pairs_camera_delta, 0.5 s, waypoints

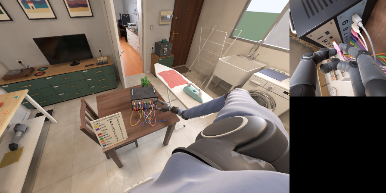R 94 84 1133, -89 -22 40, -15 97 20, 0, tips 0 -13 168, 15 11 176, -15 -25 119. Base. Camera 1738, 0 -72 -69

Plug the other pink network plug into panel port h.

position x=-1 y=-1 z=+2 rotation rx=-0.1 ry=+0.5 rz=+0.3 thumb thumb_x=+0 thumb_y=+12 thumb_z=-7 index index_x=+0 index_y=-19 index_z=-9 middle middle_x=+0 middle_y=+0 middle_z=+0 | base forward=+0 left=+0 turn_left=+0.0
